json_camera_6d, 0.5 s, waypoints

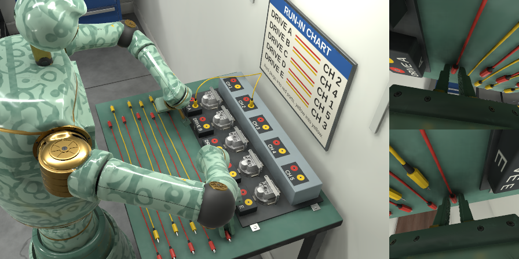R 91 286 1172, 20 96 17, 94 -24 25, 18. L -99 -77 1530, -21 17 96, -93 25 -25, 18. Base. Camera 1052, 0 -70 -71
{"right": {"position": [0.091, 0.286, 1.172], "rotation": [-0.279, -0.114, 0.953, 0.939, -0.238, 0.247], "gripper": 0.018}, "left": {"position": [-0.099, -0.077, 1.530], "rotation": [0.283, 0.954, -0.101, -0.935, 0.251, -0.251], "gripper": 0.018}, "base": [0.000, 0.000, 0.000]}

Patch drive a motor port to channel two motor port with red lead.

{"right": {"position": [0.090, 0.287, 1.174], "rotation": [-0.280, -0.115, 0.953, 0.939, -0.239, 0.247], "gripper": 0.000}, "left": {"position": [-0.098, -0.075, 1.530], "rotation": [0.283, 0.953, -0.103, -0.935, 0.251, -0.249], "gripper": 0.000}, "base": [0.000, 0.000, 0.000]}
